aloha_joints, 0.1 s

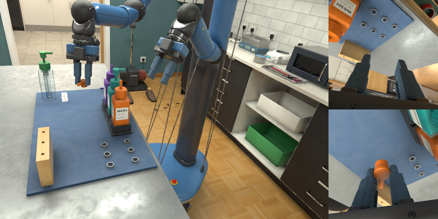R joints -32 43 56 6 -86 -22, 617 143 194, 14 21 -97, -81 58 1, 24. L joints 18 -11 139 0 -93 0, 432 327 257, 55 17 -82, -30 95 0, 42. Torso joints 832. Base. Camera 830 881 532, -54 -68 -50, -82 57 12
[0.307, -0.187, 2.424, -0.001, -1.626, -0.002, 0.45, -0.552, 0.757, 0.970, 0.107, -1.499, -0.392, 0.25, 0.832, 0.000, 0.000, 0.000]

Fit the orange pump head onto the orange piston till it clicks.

[0.307, -0.187, 2.425, -0.001, -1.626, -0.002, 0.45, -0.581, 0.772, 1.005, 0.184, -1.610, -0.746, 0.15, 0.832, 0.000, 0.000, 0.000]
